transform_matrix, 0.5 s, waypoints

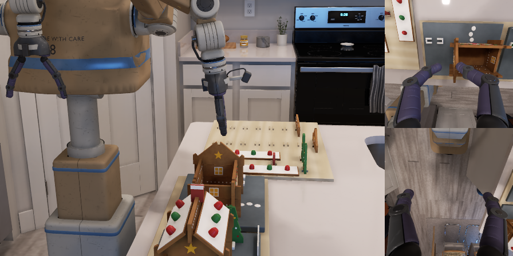R 347 8 290, 0 0 -100, 0 100 0, 126, tips 0 -74 146, 0 74 147. L 332 493 203, -3 14 -99, 100 6 -2, 26, tips 0 21 145, 0 -21 146. Base. Camera 1588 586 604, -94 -13 -30, -13 99 -2
right matrix: -1.000 -0.001 -0.002 0.347 -0.001 1.000 -0.004 0.008 0.002 -0.004 -1.000 0.290; gripper: 0.126; thumb: 0.000 -0.074 0.146; index: 0.000 0.074 0.147
left matrix: -0.059 0.998 -0.029 0.332 0.988 0.063 0.138 0.493 0.139 -0.020 -0.990 0.203; gripper: 0.026; thumb: 0.000 0.021 0.145; index: 0.000 -0.021 0.146
base: 0.000 0.000 0.000

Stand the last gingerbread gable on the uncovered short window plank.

right matrix: -1.000 0.000 -0.001 0.347 0.000 1.000 -0.002 0.008 0.001 -0.002 -1.000 0.290
left matrix: -0.597 0.790 -0.136 0.167 0.775 0.613 0.153 0.603 0.204 -0.015 -0.979 0.179; gripper: 0.016; thumb: 0.000 0.017 0.145; index: 0.000 -0.015 0.146
